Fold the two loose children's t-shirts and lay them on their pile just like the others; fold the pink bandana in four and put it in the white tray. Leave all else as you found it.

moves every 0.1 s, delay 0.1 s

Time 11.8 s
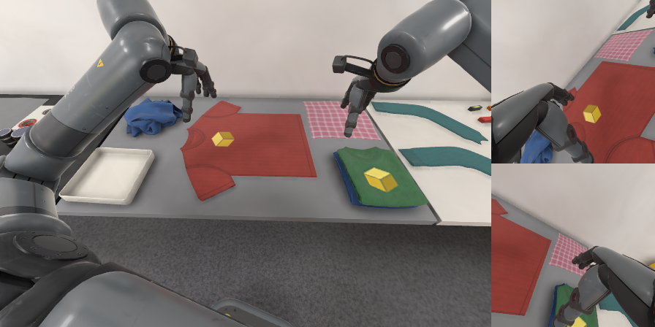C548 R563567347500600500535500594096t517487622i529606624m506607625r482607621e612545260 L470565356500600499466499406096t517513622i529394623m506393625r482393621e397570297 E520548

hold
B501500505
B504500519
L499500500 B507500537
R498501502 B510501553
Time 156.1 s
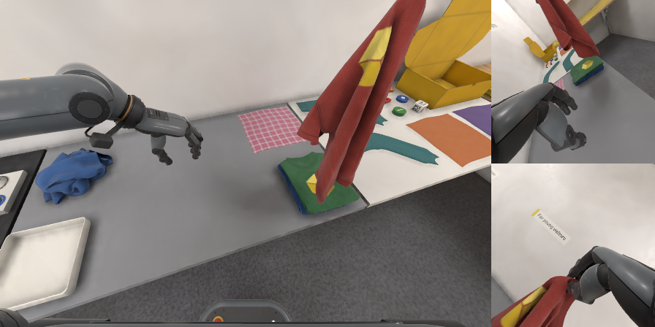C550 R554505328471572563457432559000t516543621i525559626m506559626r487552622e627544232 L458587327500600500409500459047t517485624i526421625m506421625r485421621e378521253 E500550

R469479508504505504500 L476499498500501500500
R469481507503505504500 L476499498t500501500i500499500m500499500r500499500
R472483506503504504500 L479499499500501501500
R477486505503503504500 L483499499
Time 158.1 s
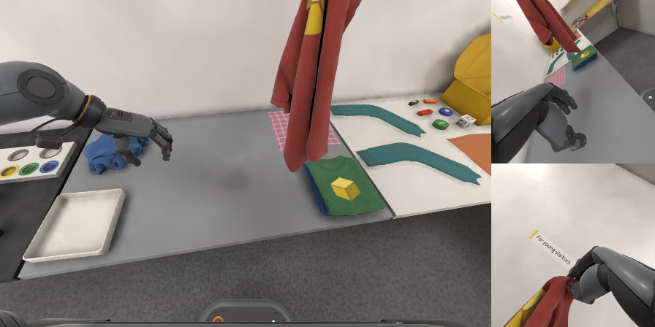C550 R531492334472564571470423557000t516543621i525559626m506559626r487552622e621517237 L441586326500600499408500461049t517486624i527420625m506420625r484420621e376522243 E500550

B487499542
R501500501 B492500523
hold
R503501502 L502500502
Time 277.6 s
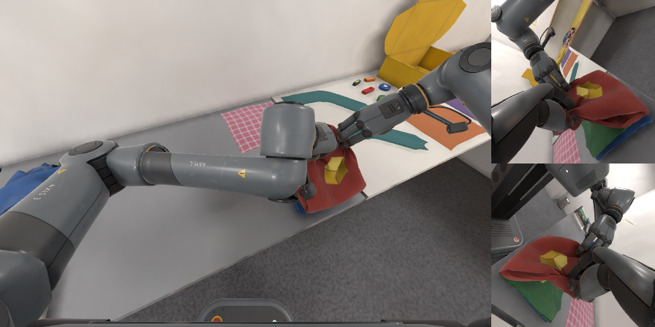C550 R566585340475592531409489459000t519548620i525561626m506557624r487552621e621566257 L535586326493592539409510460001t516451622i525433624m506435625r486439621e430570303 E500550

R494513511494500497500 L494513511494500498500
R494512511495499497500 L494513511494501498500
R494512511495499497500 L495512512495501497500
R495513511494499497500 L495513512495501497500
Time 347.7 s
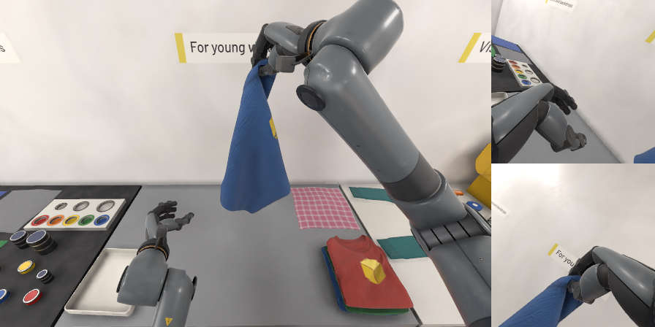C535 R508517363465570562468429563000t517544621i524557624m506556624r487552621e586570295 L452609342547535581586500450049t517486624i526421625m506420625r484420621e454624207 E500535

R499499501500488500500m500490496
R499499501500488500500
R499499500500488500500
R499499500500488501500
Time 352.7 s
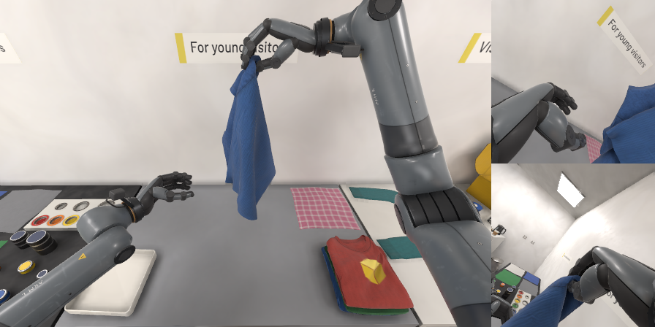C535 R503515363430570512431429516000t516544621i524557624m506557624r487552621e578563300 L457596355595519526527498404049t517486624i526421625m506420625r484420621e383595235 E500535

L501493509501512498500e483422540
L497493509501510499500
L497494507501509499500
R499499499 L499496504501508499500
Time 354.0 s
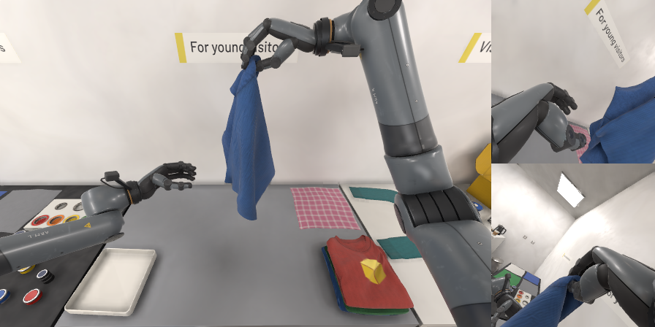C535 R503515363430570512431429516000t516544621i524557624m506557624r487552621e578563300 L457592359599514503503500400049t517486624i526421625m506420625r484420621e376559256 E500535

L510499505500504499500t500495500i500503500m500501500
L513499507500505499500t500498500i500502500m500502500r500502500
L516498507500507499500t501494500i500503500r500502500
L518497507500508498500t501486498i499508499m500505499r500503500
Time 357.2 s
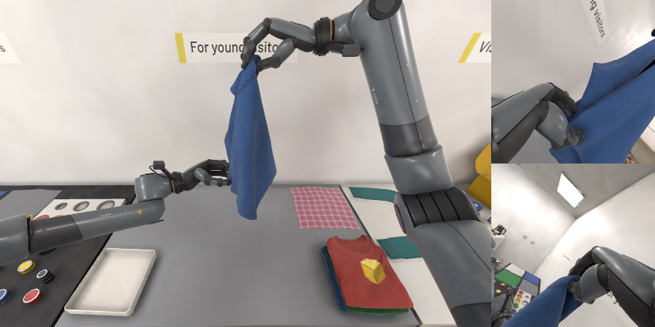C535 R503515363430570512431429516000t516544621i524557624m506557624r487552621e578563300 L487591360596509472472500404034t517478623i526428625m506427624r485430621e388563278 E500535

L500501499500506500500t500502501i500501501m500503501r500500499
L500501498500506500500t500502501i500500501m500501500r500503500
L501500497500506500500t501490497i499507498m500504499r500504500
L502500497500505500500t503472489i499517494m500509497r500505500
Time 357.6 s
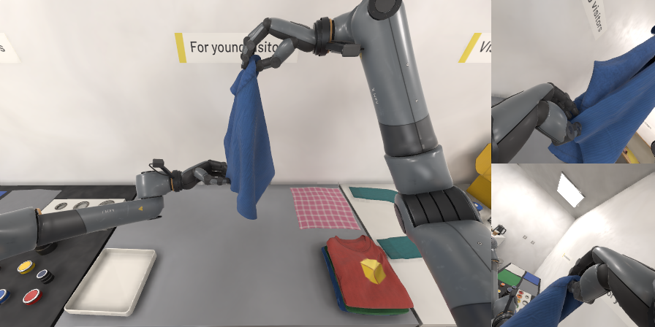C535 R503515363430570512431429516000t516544621i524557624m506557624r487552621e578563300 L486592359593509464463500407017t518468622i525435624m506433624r486433621e391562281 E500535

L503499497t503473488i499516494m500509497
L503499496t502481491i499513495m500507498r500504500
L505499496t503484492i499514495m500505499r500504500
L505499496t503487495i499513496
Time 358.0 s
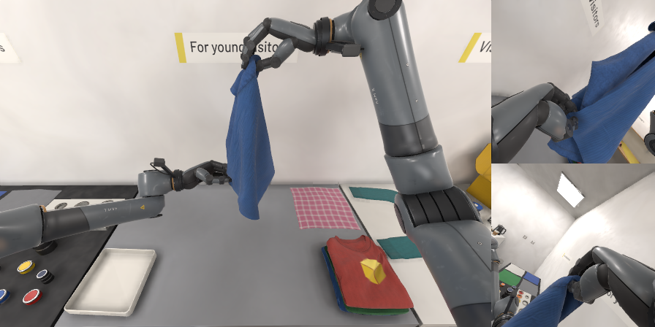C535 R503515363430570512431429516000t516544621i524557624m506557624r487552621e578563300 L487591357591509459459500409000t517454618i525440623m506440622r486438621e392561282 E500535

L504500498t502491497i499512497m500503500r500503500
Lt501495499i499510497m500501500
L500500500t501499501i499508498m500501501r500503500
Lt500502502i500506499m500500501
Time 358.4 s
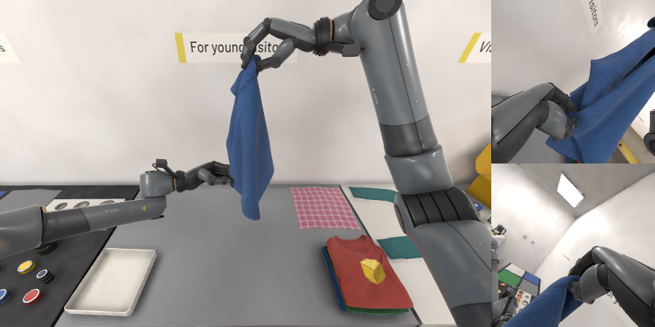C535 R503515363430570512431429516000t516544621i524557624m506557624r487552621e578563300 L489591357591509460459500409000t517454619i525440624m506441623r486442621e392561282 E500535

Lt500504502i500504499r500502500
Lt500504502r500502500
Lt500504501
Lt500503501i500501500
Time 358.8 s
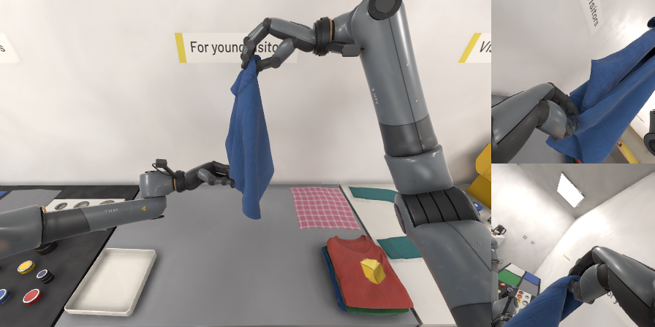C535 R503515363430570512431429516000t516544621i524557624m506557624r487552621e578563300 L489591356591509460459500409000t517458621i525442624m506441624r487444621e391561282 E500535

Lt500503501m500499501
Li500499501
Lt500502501
Lr500501500
Lm500501500
hold
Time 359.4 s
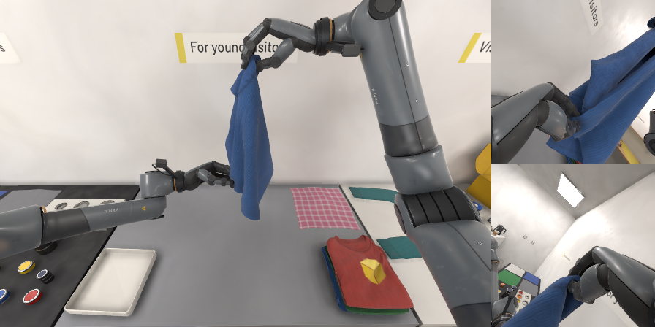C535 R503515363430570512431429516000t516544621i524557624m506557624r487552621e578563300 L489591356591509460459500409005t517463623i524442625m506440625r487446621e391561282 E500535

Lr500501500
Lt501497499i500502499m500501499
Lt502487495i499508497m500504498
Lt503475489i499514494m500507496
Lt504470484i499518492m500509496
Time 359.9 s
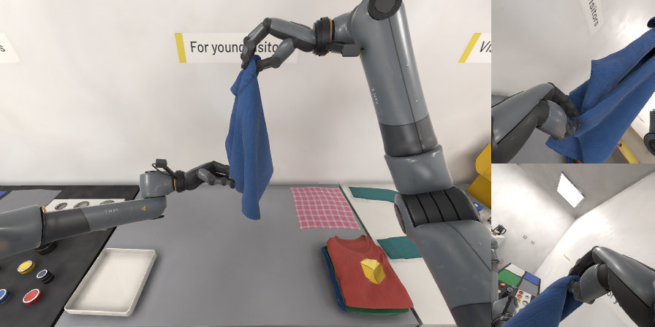C535 R503515363430570512431429516000t516544621i524557624m506557624r487552621e578563300 L489591356591509460459500409000t517459622i524444624m506443623r487447621e391561282 E500535

hold
hold
hold
hold
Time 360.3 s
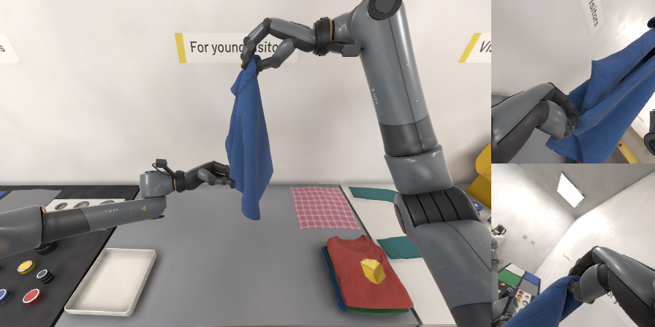C535 R503515363430570512431429516000t516544621i524557624m506557624r487552621e578563300 L489591356591509460459500409000t516457621i524443624m506445623r487448621e391561282 E500535

Lm500507497
Lr500501500
hold
Lt505472485
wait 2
R501500499500501499500 L499499499500498501500i498520491
R503500499499502499500 L497498498500495501500
R504501498499504499500 L494497497500493501500
R505501497499505499500 L493497496500490501500
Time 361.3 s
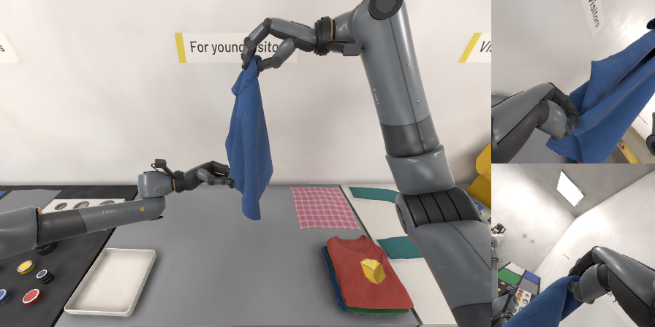C535 R504515363431571513431430517000t516544621i524557624m506557624r487552621e579563300 L488591356592509463463500407000t516456621i524443624m506444623r487448621e390561280 E500535

R507502496499506499500 L491496496500487500500
R508502496498506499500 L490495496500485500500
R508502497498506498500 L490495495500484501500
R508503497498507498500 L491495494500484502500
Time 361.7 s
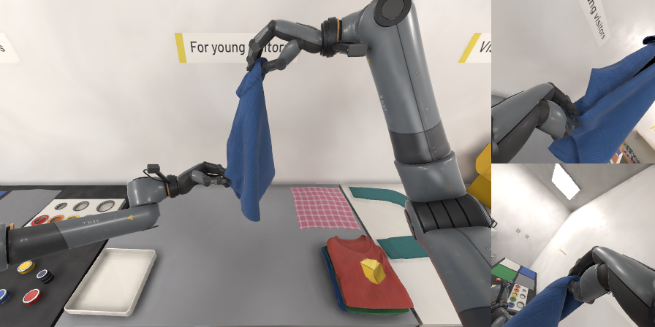C535 R507516362433572517432431524000t516544621i524557624m506557624r487552621e583565298 L484589356598510480480499402000t516456621i524443624m506444623r487448621e383563271 E500535

R507503496499507498500 L492495494500484502500
R507503496499507498500 L492495494500484501500
R507503496498507498500 L491494496500484501500
R506503496498507499500 L489494497500483501500m500508497
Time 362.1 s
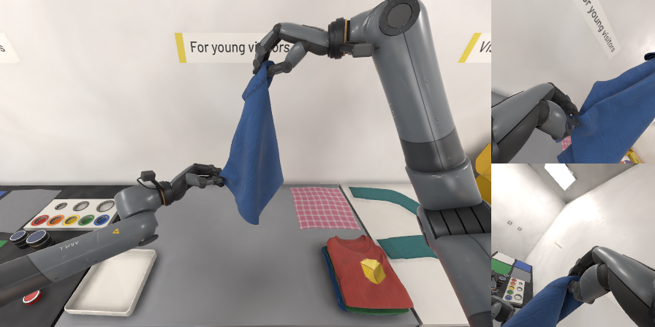C535 R510517361437575522433434533000t516544621i524557624m506557624r487552621e587566295 L481588354599513504504499400000t516456621i524443624m506444623r487448621e381580256 E500535

R507504497498507499500 L489494497500483501500
R507504497498507498500 L491494497500483501500
R507503497498507498500 L493494497500483501500
R506504496498507498500 L493493496500484501500
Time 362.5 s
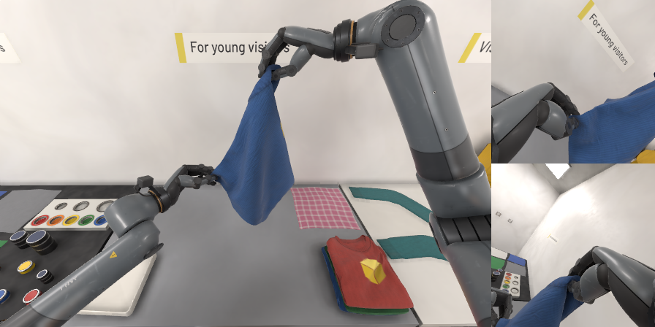C535 R513519359442577526435437542000t516544621i524557624m506557624r487552621e591567293 L476585353595516528529499404000t516456621i524443624m506444623r487448621e391603243 E500535

R506505496498507498500 L493493496501484501500
R506505496498507498500 L493492496501484501500
R507505496498508498500e512498492 L493491496500489505500
R507506496498509498500 L493490497499495509500
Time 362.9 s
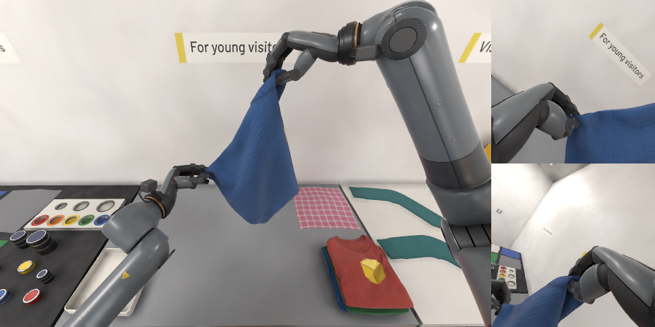C535 R516521358447579530439440551000t516544621i524557624m506557624r487552621e595567290 L472582352584518551551500414000t516456621i524443624m506444623r487448621e405616237 E500535

R507506496498509497500 L492488498499499512500
R507507495498510497500 L490487498499502515500
R507508495497510497500 L489486497499503516500
R507508495497510498500 L490486497499503516500
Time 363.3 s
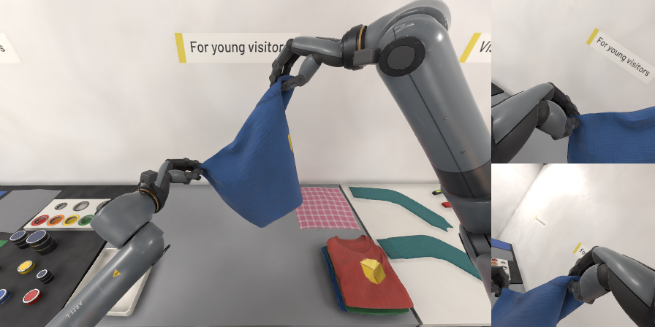C535 R519524356454582534445443561000t516544621i524557624m506557624r487552621e600567287 L468578351578533553554508416000t516456621i524443624m506444623r487448621e398611242 E500535

R507508495497510498500 L491486497498503516500
R507508495498510497500 L492487498498503516500
R507508495498510497500 L492486498499503516500
R506509495497510497500 L492486497498503516500
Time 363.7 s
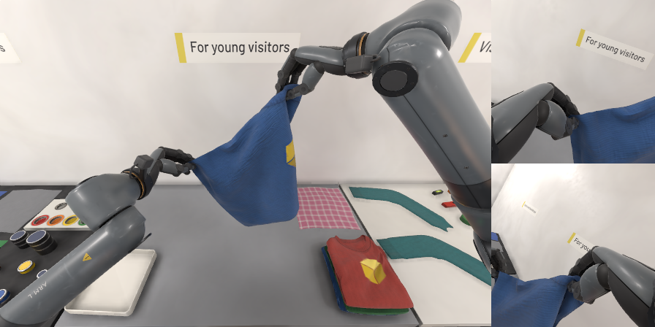C535 R522528354463585537453448571000t516544621i524557624m506556624r487552621e603566284 L463573350570552549546519413000t516456621i524443624m506444623r487448621e388598247 E500535

R505509495497510497500 L492486497498503516500
R505509495497510498500 L492485497499503516500
R505509495497510497500 L493485498499503515500
R505509495498510497500 L494485498498503515500e489467508
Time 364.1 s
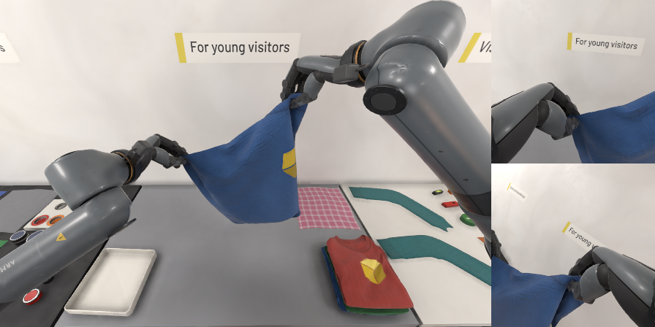C535 R525532352472588539463453580000t516544621i524557624m506556624r487552621e605565282 L459567349557569545537527411000t516456621i524443624m506444623r487448621e381585251 E500535

R504510495498510497500r500499500 L494486498498503516500
R504511494497510497500 L493486498498503516500
R504510495497510497500 L494485498498503516500
R503510495497510498500 L495484497499503516500
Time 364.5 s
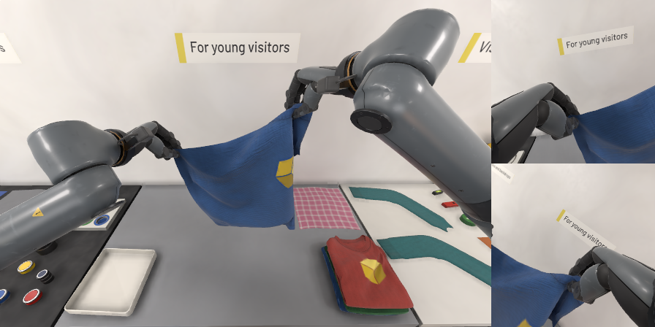C535 R527537350482590539474457587000t516544621i524557624m506556624r487551621e606564282 L456562348541582540526532409000t516455621i524443624m506444623r487448621e377571255 E500535

R503511495497510498500 L496484497499503516500
R502512495498510497500 L496485498498503515500
R501512495498510497500 L497485498498503515500
R501511495497510497500 L497485498499503515500
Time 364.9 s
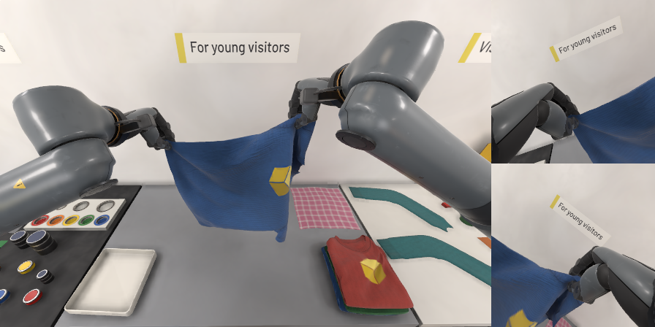C535 R529542348491592538486461591000t516544621i524557624m506556624r487551621e606562282 L453555347522590537513535407000t516455621i524443624m506444623r487448621e377560259 E500535

R501510496497509498500 L498486498499502514500
R501509496498507498500 L499489498499502512500
R501507497499505498500 L499491499499502508500
R500504498499504499500 L499494499499501505500
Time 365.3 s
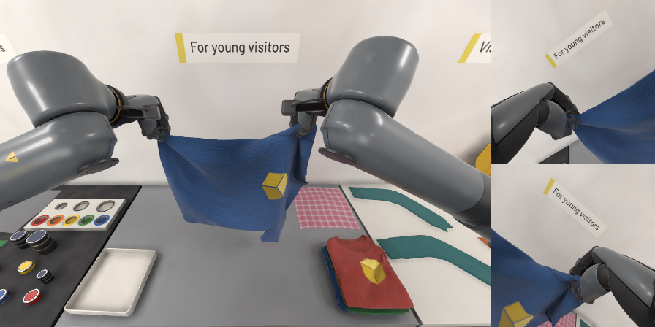C535 R530547346498594535497465594000t516544621i524557624m506556624r487551621e604561284 L452550346504594535502535406000t516455621i524443624m506444623r487448621e379553264 E500535

R499502499 L499497499500500503500
hold
hold
hold
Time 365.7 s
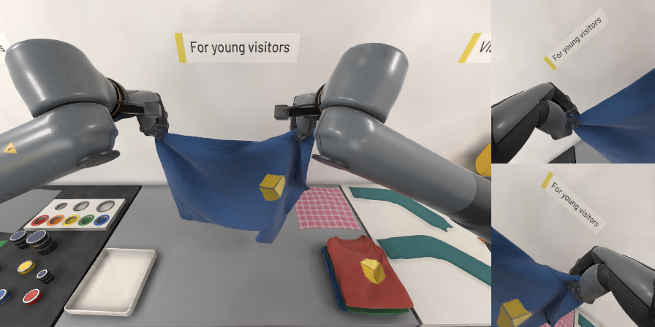C535 R530548345500594534500466594000t516544621i524557624m506556624r487551621e604561285 L451548346500594534500534406000t516455621i524443624m506444623r487448621e379552265 E500535

hold
hold
hold
hold
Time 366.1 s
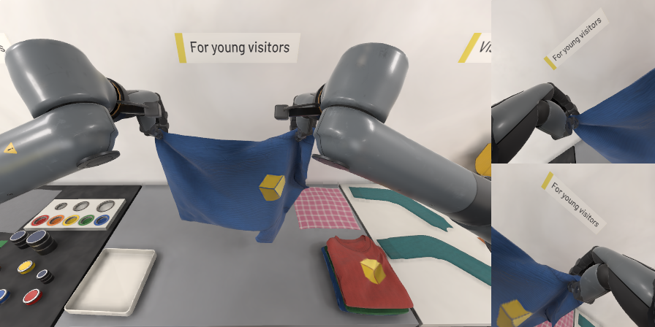C535 R530548345500594534500466594000t516544621i524557624m506556624r487551621e604561285 L451548346500594534500534406000t516455621i524443624m506444623r487448621e379552265 E500535

hold
hold
Re508484494
Re516469487
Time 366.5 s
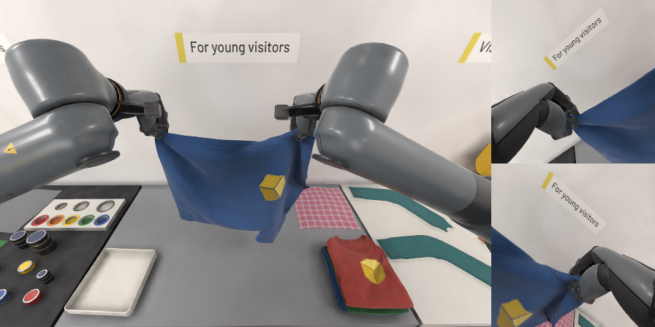C535 R530548345500594534500466594000t516544621i524557624m506556624r487551621e604561285 L451548346500594534500534406000t516455621i524443624m506444623r487448621e379552265 E500535

Re517464484
Re514464483
Re510464483
Re508467483
